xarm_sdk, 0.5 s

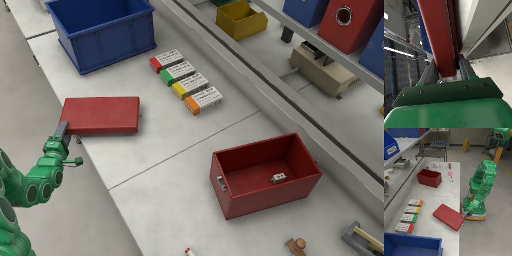R 301 717 33, 61 80 -2, -2 -1 -100, 50. Camera 275 -160 992, 36 51 -78, 84 -55 2
arm.set_servo_cartesian([301.1, 717.4, 33.3, -91.0, 0.6, -37.3])
arm.set_gripper_position(449)

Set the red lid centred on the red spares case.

arm.set_servo_cartesian([305.3, 687.4, 109.8, -96.5, 0.1, -35.7])
arm.set_gripper_position(362)
